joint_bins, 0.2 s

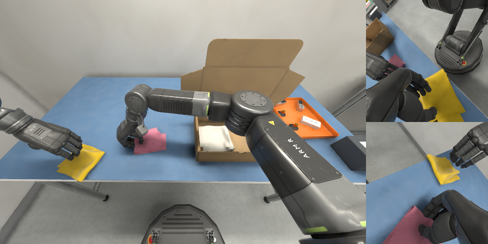R joints 94 -6 -90 75 98 -65 -30, 410 194 817, 5 -16 -99, -31 94 -16, 15, tips 15 33 124, 21 64 125, 4 62 125, -12 61 122, -28 62 109. L joints 78 91 -65 111 117 -90 -79, 335 409 872, 3 19 -98, 18 96 20, 32, tips 15 -24 124, 21 -70 126, 4 -70 125, -13 -71 122, -28 -73 109. Torso joints 188. Base. Head 0 41. Camera 153 3 1266, 64 0 -77, 0 -100 0

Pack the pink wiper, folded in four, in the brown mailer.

131 125 126 126 127 123 130 20 128 130 128 128 126 128 128 126 128 128 126 128 128 126 128 128 128 128 128 128 128 128 85 128 128 128 128 128 128 128 128 128 128 128 128 128 128 128 128 128 128 128 128 128
